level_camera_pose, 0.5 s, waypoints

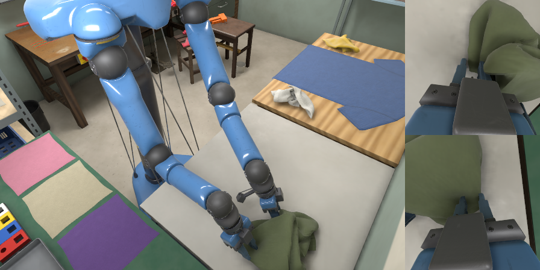R 124 874 319, 43 86 -27, -65 9 -75, 30. L 235 874 450, 39 91 -15, -14 -10 -99, 29. Base. Camera 1047, -2 72 69, 100 3 0
R531719330543586473435509425030 L559719362539591485486490401029 B500500500

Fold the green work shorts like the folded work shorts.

hold
